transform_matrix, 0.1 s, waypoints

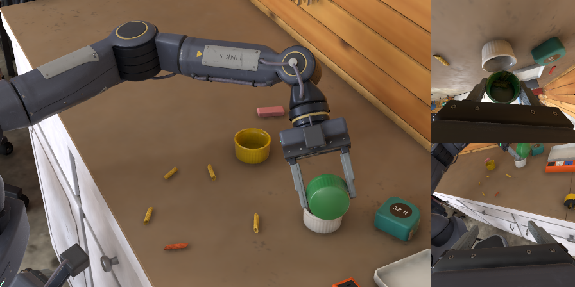R 439 -70 139, 5 75 -66, 93 -28 -24, 110. L 674 310 76, 42 -64 -65, 91 33 26, 69. Camera 793 -592 861, -26 75 -60, 95 33 -1
right matrix: 0.368 0.928 0.053 0.439 0.597 -0.280 0.751 -0.070 0.712 -0.245 -0.658 0.139; gripper: 0.110
left matrix: -0.048 0.908 0.415 0.674 0.694 0.329 -0.640 0.310 -0.718 0.257 -0.646 0.076; gripper: 0.069

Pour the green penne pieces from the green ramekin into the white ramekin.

right matrix: 0.368 0.928 0.054 0.439 0.597 -0.280 0.752 -0.071 0.713 -0.244 -0.657 0.139
left matrix: -0.007 0.892 0.452 0.672 0.556 0.380 -0.740 0.317 -0.831 0.246 -0.498 0.075; gripper: 0.059
